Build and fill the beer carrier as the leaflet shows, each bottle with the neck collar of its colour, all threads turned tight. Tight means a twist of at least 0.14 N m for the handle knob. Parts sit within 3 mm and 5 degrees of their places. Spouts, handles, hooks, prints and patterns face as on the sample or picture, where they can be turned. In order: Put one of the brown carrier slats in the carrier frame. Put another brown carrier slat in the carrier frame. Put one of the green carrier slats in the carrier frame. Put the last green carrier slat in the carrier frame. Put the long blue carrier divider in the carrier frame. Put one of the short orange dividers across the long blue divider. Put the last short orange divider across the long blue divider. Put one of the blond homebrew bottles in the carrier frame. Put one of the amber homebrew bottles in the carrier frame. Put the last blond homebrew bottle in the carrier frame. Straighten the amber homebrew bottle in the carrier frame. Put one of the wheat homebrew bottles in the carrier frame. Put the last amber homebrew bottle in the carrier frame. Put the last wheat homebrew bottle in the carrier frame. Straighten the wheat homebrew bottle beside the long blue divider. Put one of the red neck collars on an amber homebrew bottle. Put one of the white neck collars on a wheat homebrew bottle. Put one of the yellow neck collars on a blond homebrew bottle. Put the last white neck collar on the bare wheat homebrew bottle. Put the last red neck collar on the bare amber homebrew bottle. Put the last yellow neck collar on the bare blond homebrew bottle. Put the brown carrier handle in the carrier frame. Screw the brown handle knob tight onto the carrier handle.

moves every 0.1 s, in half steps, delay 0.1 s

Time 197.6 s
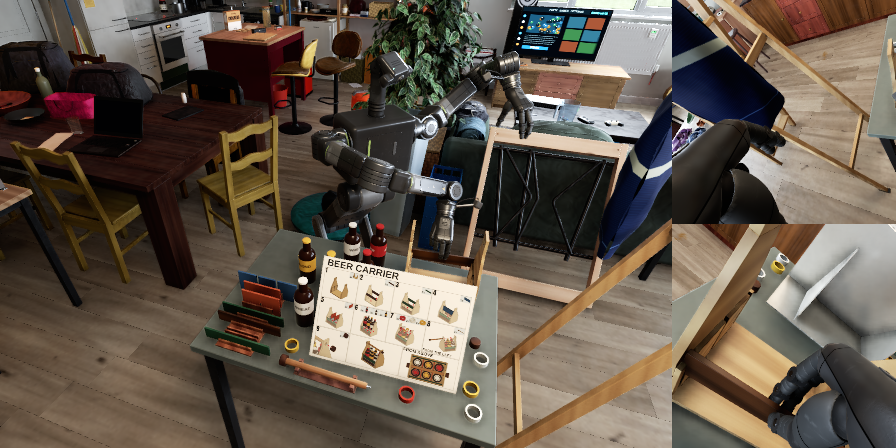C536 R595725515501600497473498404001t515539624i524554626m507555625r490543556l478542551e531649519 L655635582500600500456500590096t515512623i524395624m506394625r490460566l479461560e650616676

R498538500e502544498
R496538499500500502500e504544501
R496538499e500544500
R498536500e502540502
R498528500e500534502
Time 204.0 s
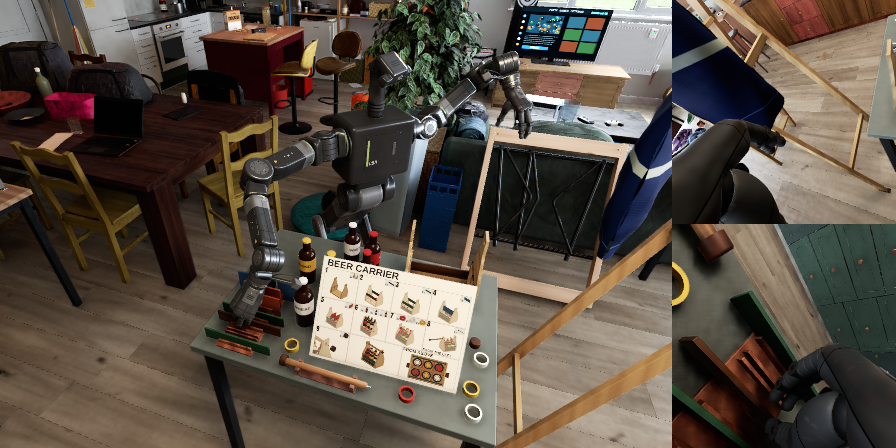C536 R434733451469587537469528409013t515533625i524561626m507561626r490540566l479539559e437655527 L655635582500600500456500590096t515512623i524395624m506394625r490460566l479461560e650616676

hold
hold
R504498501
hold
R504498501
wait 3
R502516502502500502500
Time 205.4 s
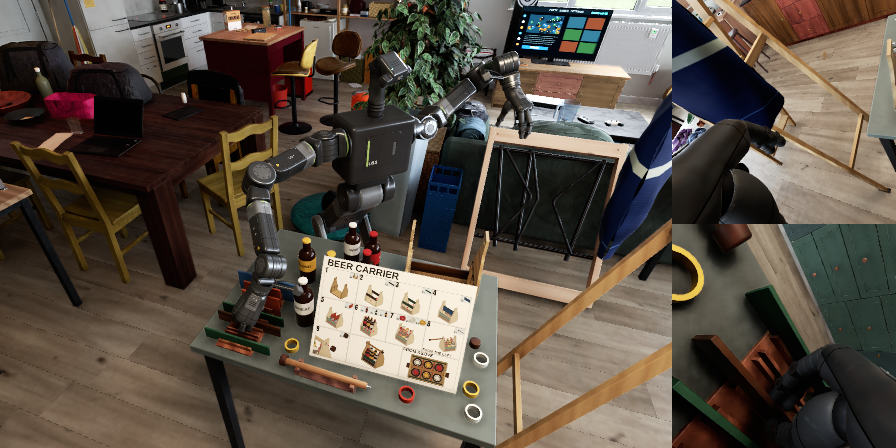C536 R435741452468587538468528409013t515533625i524561626m507561626r490540566l479539559e439658525 L655635582500600500456500590096t515512623i524395624m506394625r490460566l479461560e650616676

hold
hold
Rt500506500i500498500m500494500
hold
Rt500506500m500494500
Rt500501499m500494499
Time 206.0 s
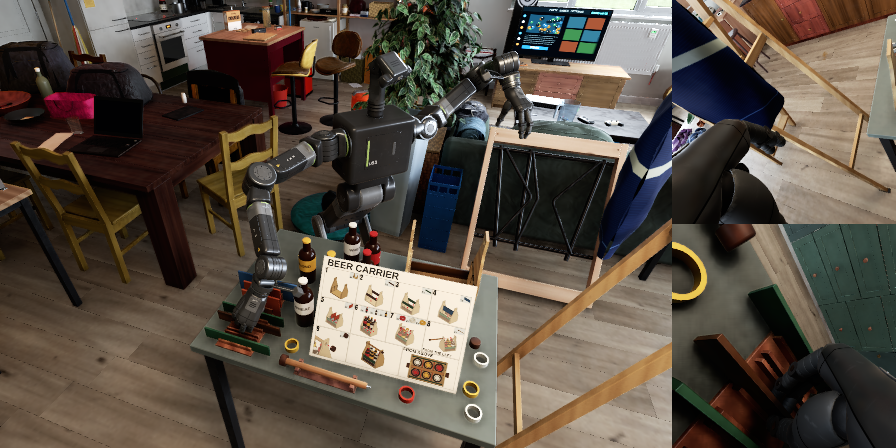C536 R435741452468587538468528409007t515536625i524561626m507556626r490540566l479539559e440658525 L655635582500600500456500590096t515512623i524395624m506394625r490460566l479461560e650616676

Rt500505499i499495499m500498499
Rt500509497i499493498m499497498r500500498l500501499
Rt501513496i499492497m499496497r500500497l501500497
hold
Rr500500497l501501497
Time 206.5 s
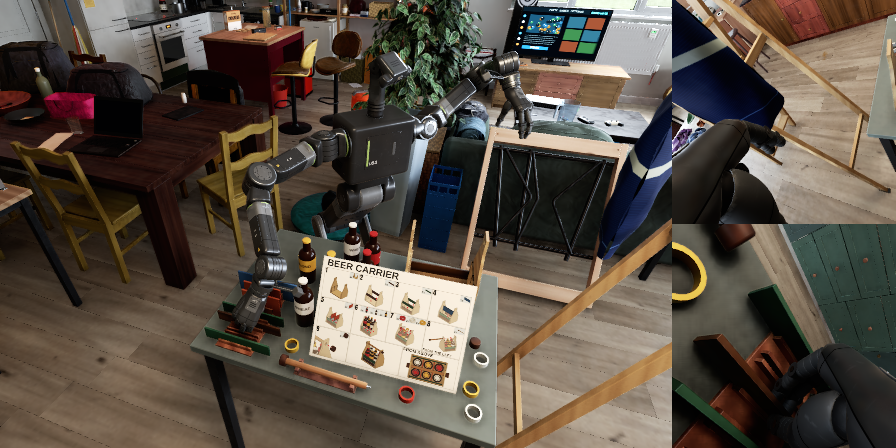C536 R435741452468587538468528409004t515537625i524559626m506554625r490540564l479539557e440658525 L655635582500600500456500590096t515512623i524395624m506394625r490460566l479461560e650616676

Rr500500497l501500497
hold
Ri499495499r500500497l500500498
R502494500
R502484500
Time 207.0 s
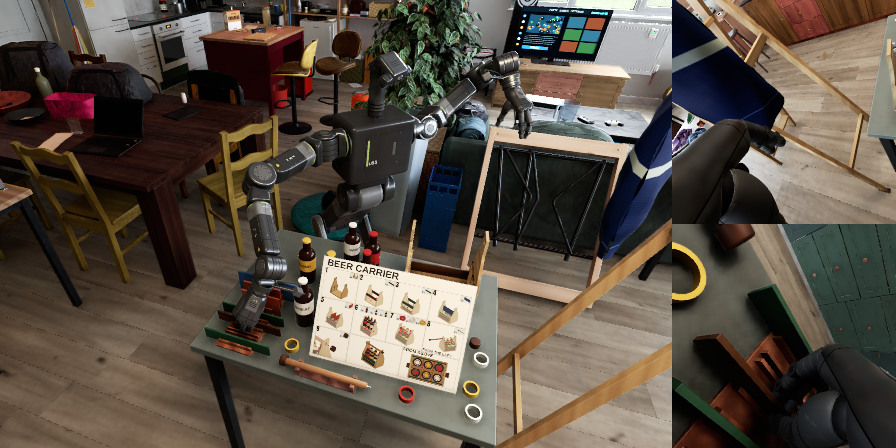C536 R435741452468587538468528409003t516538625i524558625m506554625r490540560l479539554e439658525 L655635582500600500456500590096t515512623i524395624m506394625r490460566l479461560e650616676

R502468500498498502500t500512496m500495498r500501498l500501498
R502452500492496501500
R502448502492496501500
R500456502492496501500t499511496r499501498l500501499
R500472500
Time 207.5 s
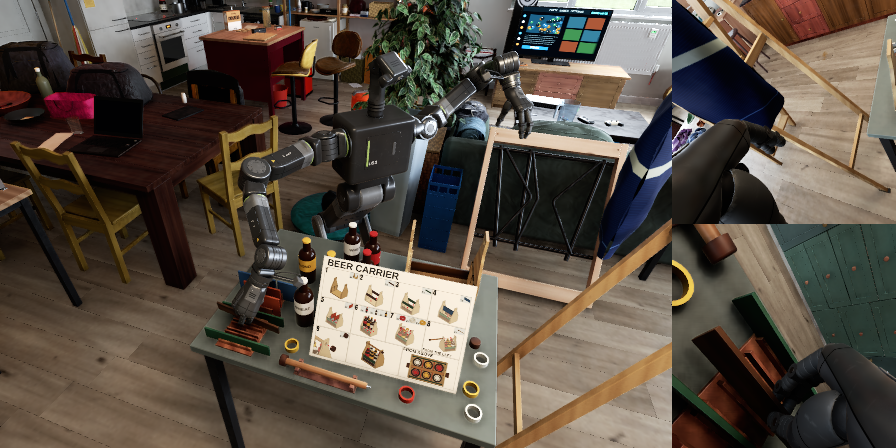C536 R435732452467588533470523407002t516539624i524557625m507555625r490541557l479540552e435656528 L655635582500600500456500590096t515512623i524395624m506394625r490460566l479461560e650616676

R500488500
Rt498509497m499494497r500502499l500501500
hold
hold
R504482515t499514495i499494498m499491496
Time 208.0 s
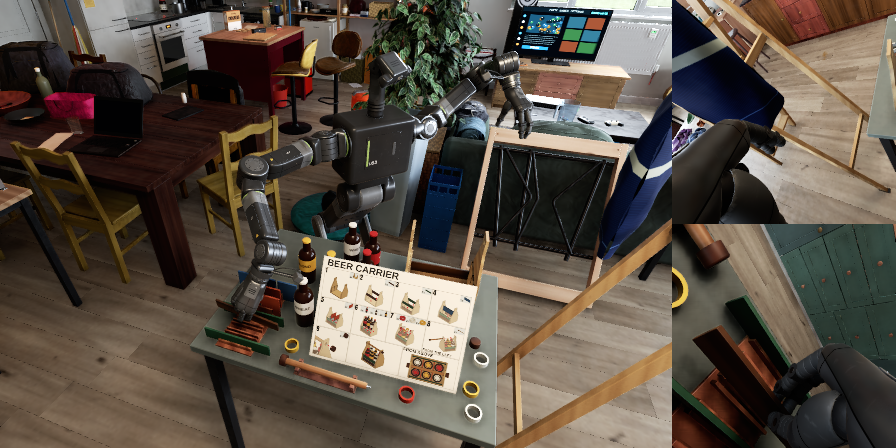C536 R435730452466589531471522407002t516539624i524557625m506555625r490543556l478542551e434655530 L655635582500600500456500590096t515512623i524395624m506394625r490460566l479461560e650616676

R508462529500498502500t499516494i499493498
R513442548498494502500
R519430561498486500500m500491495
R525432562498476500500t499516494
R530444557498466500500
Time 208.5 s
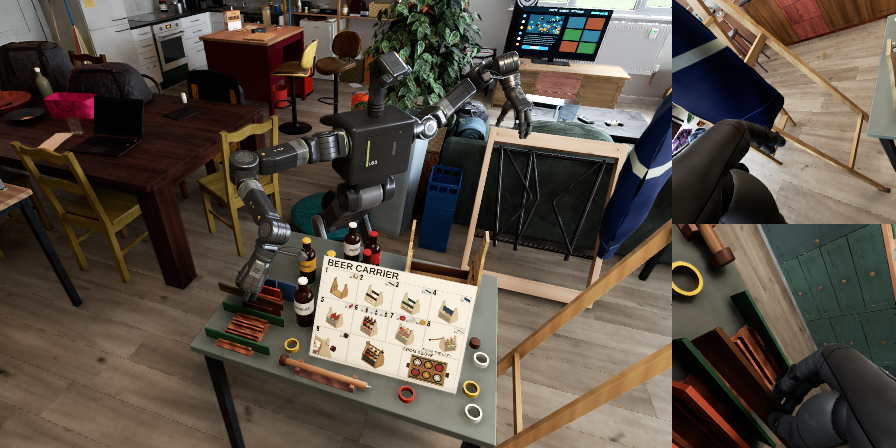C536 R438718462464589527478520405001t516539624i524556625m506555625r490543556l478542551e425655539 L654635582500600500456500590096t515512623i524395624m506394625r490460566l479461560e650616676

R534454547498460500500
R534460541500460500500
R539466538498460500500
R545466539498460500500
R549468537498462500500
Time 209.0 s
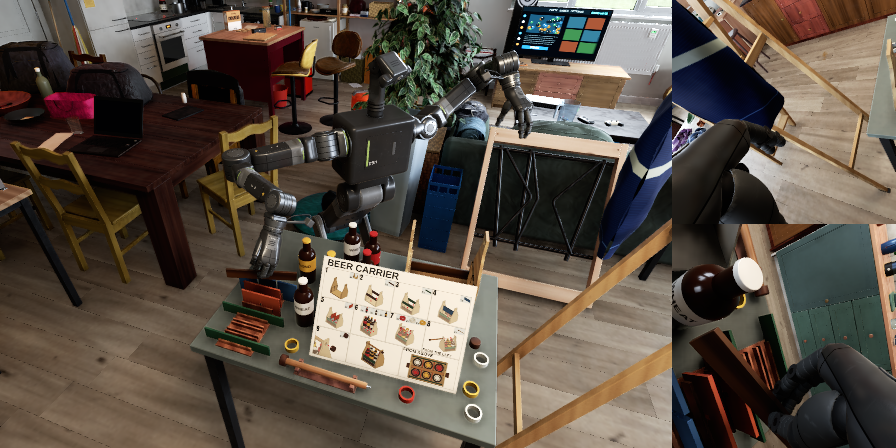C536 R446707474457590510513517402001t516539624i524556625m507555625r490543556l478542551e416659553 L654635582500600500456500590096t515512623i524395624m506394625r490460566l479461560e650616676

R551472536498462500500e492518525
R558472535498460500500e491518521
R562474531498460498500
R564476530498462498500
R566476530496462499500
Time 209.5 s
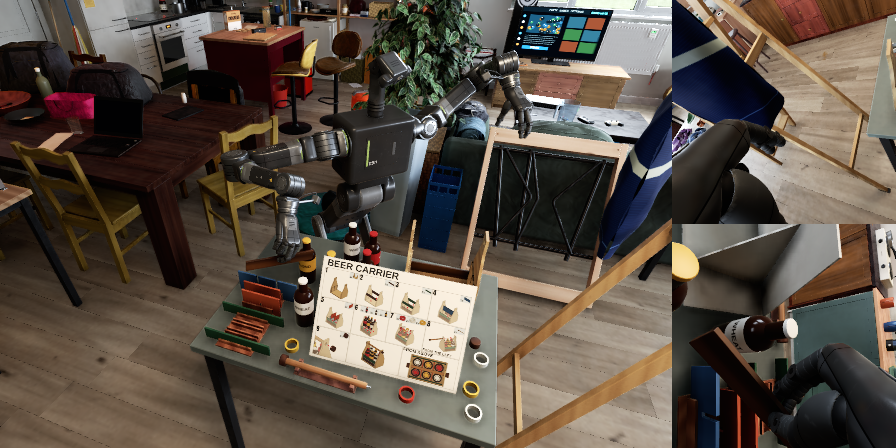C536 R461699483457590492547515413001t516539624i524556625m507555625r490543556l478542551e414663559 L654635582500600500456500590096t515512623i524395624m506394625r490460566l479461560e650616676

R569478528496460499500
R569482526498460500500
R570484522498462500500
R572484521498460500500
R570486518498462498500
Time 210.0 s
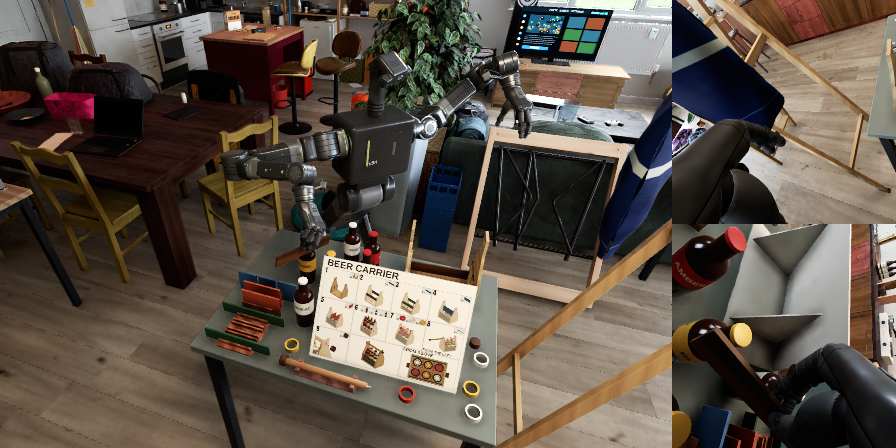C536 R479694489463589474574512434001t516539624i524556625m507555625r490543556l478542551e414661558 L655635582500600500456500590096t515512623i524395624m506394625r490460566l479461560e650616676

R568488516498462498500
R567492512500460498500
R567492510500460500500
R566494506500460500500
R566494504500460498500
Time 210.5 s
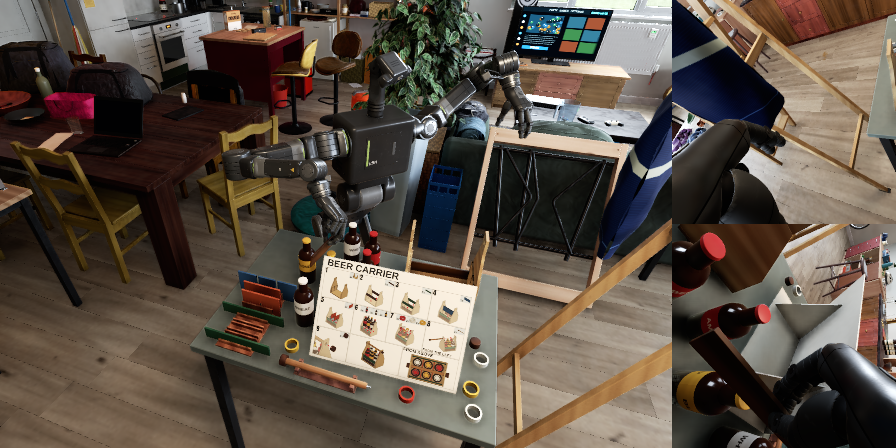C536 R497692493475589462593511465001t516539624i524556625m507555625r490543556l478542551e417657551 L655635582500600500456500590096t515512623i524395624m506394625r490460566l479461560e650616676

R567496500500462498500
R567496496500462498500
R566498491500460498500e532468458 Le500500500
R565498487502460498500
R563498483502462500500
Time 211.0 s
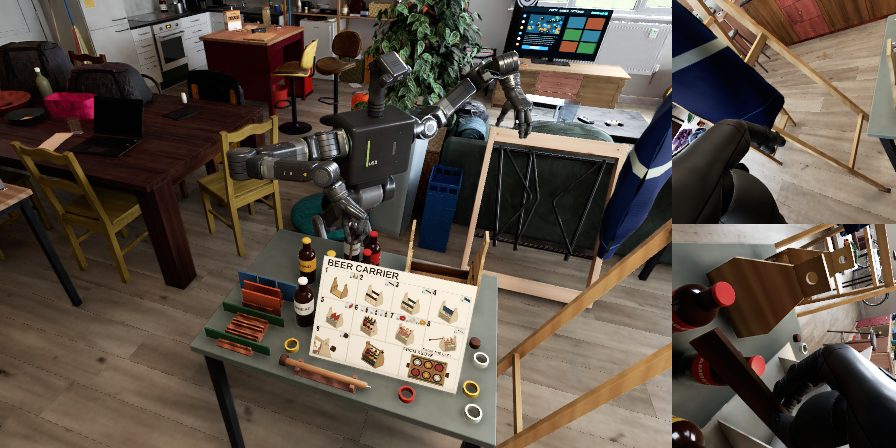C536 R515691492491589456599510501001t516539624i524556625m507555625r490543556l478542551e424651541 L655635582500600500456500590096t515512623i524395624m506394625r490460566l479461560e650616676

R565500481502460500500
R566500477502460498500
R566500475502460498500
R568502476502460500500
R566502475502460500500
